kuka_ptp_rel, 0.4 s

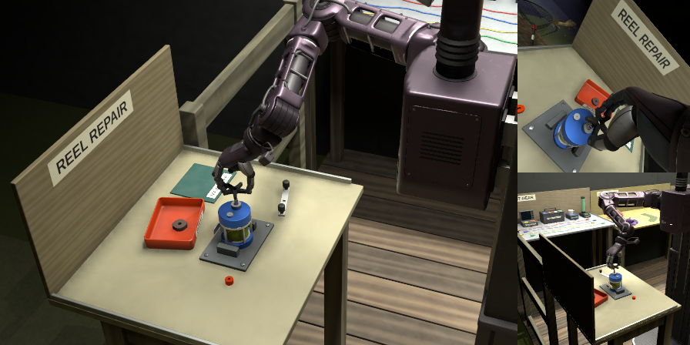R joints 95 26 -117 118 41 -68 101, 472 -11 146, 0 0 -100, 99 14 0, 40, tips 13 12 105, 20 64 105, 5 65 105, -9 36 47, -18 35 43. Torso joints 754. Base. Camera -99 1067 1075, 35 -73 -59, -92 -39 -6

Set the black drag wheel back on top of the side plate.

PTP_REL {A1 -0.22, A2 -0.17, A3 0.03, A4 -0.17, A5 -0.14, A6 -0.04, A7 0.07}
GRIP(24.9)
